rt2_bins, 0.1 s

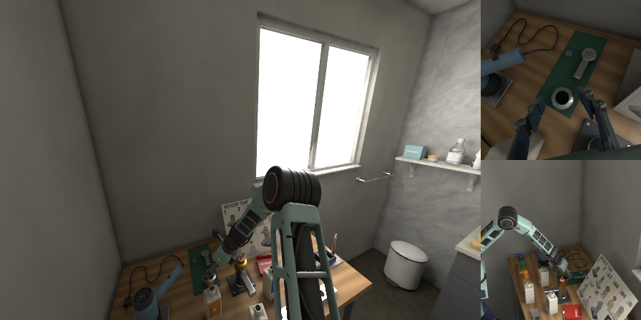R 577 17 74, 35 36 -87, 70 -72 -2, 73. Base. Camera 7 101 728, 90 -35 -26, -36 -93 0

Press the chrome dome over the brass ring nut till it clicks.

0 129 129 122 128 128 128 120 128 128 128
